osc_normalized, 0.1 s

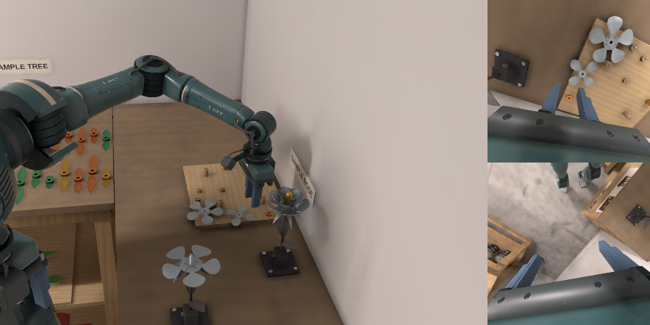R 387 -153 1241, 0 0 -100, 0 100 0, 110. L 390 556 994, -1 -1 -100, -76 65 0, 32. Base. Camera 826 -404 1800, -37 75 -55, 88 48 6

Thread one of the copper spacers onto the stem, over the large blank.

[0.000, 0.000, 0.000, 0.000, 0.000, 0.000, -1.00, 0.044, 0.083, -0.037, 0.001, 0.002, -0.039, 0.41, 0.000, 0.000, 0.000]
